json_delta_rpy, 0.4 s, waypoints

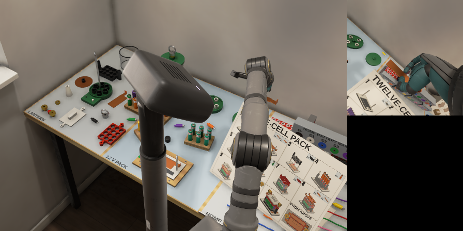R 535 292 1131, 0 0 -100, 99 14 0, 7, tips 15 24 91, 15 50 92, 6 38 53. Base. Camera -394 -242 2029, 50 52 -69, 72 -69 0

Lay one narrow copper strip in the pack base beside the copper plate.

{"arm": {"position": {"x": 2.9, "y": -1.7, "z": -0.9}, "rotation": {"roll": 0.0, "pitch": 0.2, "yaw": 0.0}, "grip": 0.00, "thumb": {"thumb_x": 0.7, "thumb_y": 8.1, "thumb_z": -3.4}, "index": {"index_x": 1.0, "index_y": -7.8, "index_z": -4.0}, "middle": {"middle_x": 0.0, "middle_y": 0.0, "middle_z": -0.1}}, "base": {"forward": -23.8, "left": 3.7, "turn_left": 0.3}}
